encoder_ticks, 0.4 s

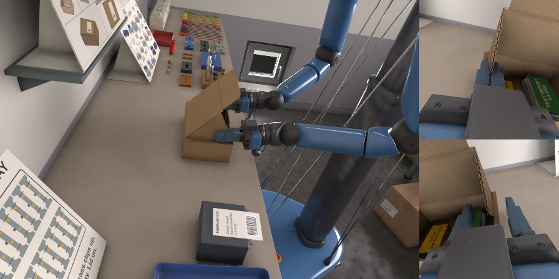R joints -38 -21 93 -103 -38 112, 454 -96 101, 99 1 -12, 1 -100 0, 56. L joints -34 -23 94 -105 -35 114, 451 118 102, 99 1 -12, 1 -100 0, 6. Torso joints 752. Base. Camera 595 841 623, -13 -79 -59, -99 5 15
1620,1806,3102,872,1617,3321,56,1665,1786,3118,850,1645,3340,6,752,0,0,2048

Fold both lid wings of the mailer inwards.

1599,1781,3134,905,1607,3288,56,1663,1786,3116,849,1642,3342,0,752,0,0,2048
